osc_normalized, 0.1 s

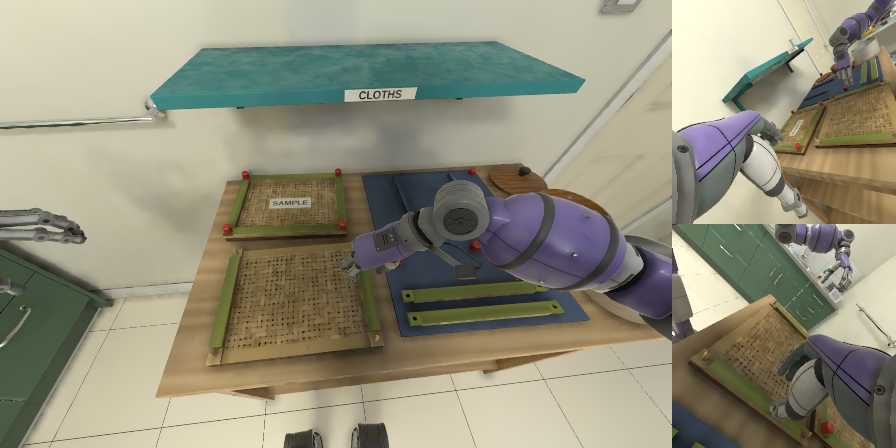R 373 -91 91, 16 3 -99, -4 100 3, 39, tips 15 20 124, 24 74 125, 6 74 125, -10 41 66. L 372 432 209, 22 -26 -94, -62 71 -34, 92, tips 15 7 125, 21 -100 126, 4 -100 125, -12 -101 122. Base. Head -5 50. Camera 153 -7 515, 64 -6 -77, -9 -100 0

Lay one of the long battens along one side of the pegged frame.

[-0.004, -0.034, -0.003, 0.008, 0.007, -0.055, 0.20, 0.000, 0.000, 0.000, 0.001, -0.008, 0.000, 0.000, 0.000, 0.000, 0.000, 0.000, 0.000, 0.000, 0.000, 0.000, 0.000, 0.000, 0.000, -0.92, 0.000, 0.000, 0.000, 0.000, 0.000, 0.000, 0.000, 0.000, 0.000, 0.000, 0.000, 0.000, 0.000, 0.000, 0.000, 0.000, 0.000]
